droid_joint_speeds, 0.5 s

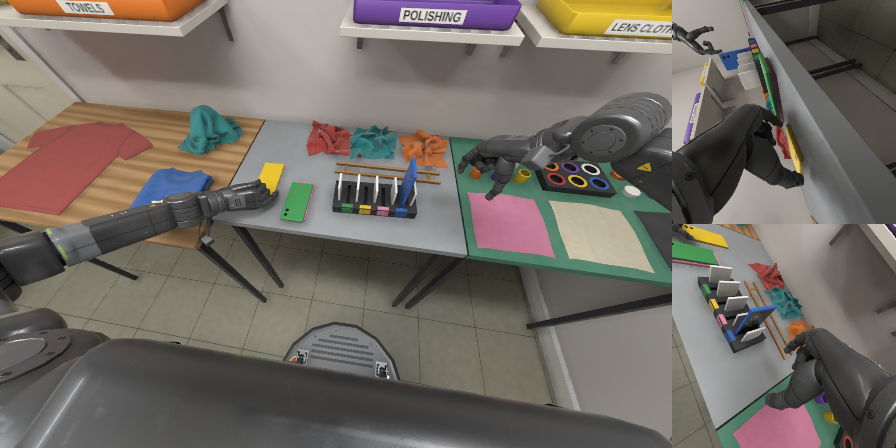R joints 78 65 -68 110 -101 62 -169, 491 -253 171, 0 0 -100, 83 55 0, 50, tips 15 2 125, 15 91 126, 7 44 74, -10 41 66, -21 39 60. L joints 43 72 -71 99 -2 10 -4, 516 310 20, 87 1 -49, -1 100 0, 57, tips 14 3 124, 15 -96 125, 6 -43 74, -10 -40 66, -21 -39 60. Torso joints 261. Base. Head 8 54. Camera 96 10 555, 53 8 -85, 14 -99 -1

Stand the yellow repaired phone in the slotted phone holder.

[0.00, 0.00, 0.00, 0.00, 0.00, 0.00, 0.00, 0.47, 0.000, 0.000, 0.000, 0.000, 0.000, 0.000, 0.000, 0.000, 0.000, 0.000, 0.000, 0.000, 0.000, 0.000, 0.000, -0.07, -0.04, 0.05, -0.04, 0.01, 0.01, -0.05, 0.40, 0.000, 0.000, 0.000, 0.000, 0.000, 0.000, 0.000, 0.000, 0.000, 0.000, 0.000, 0.000, 0.000, 0.000, 0.000, 0.000, 0.000, 0.000, 0.000, 0.00, 0.00]
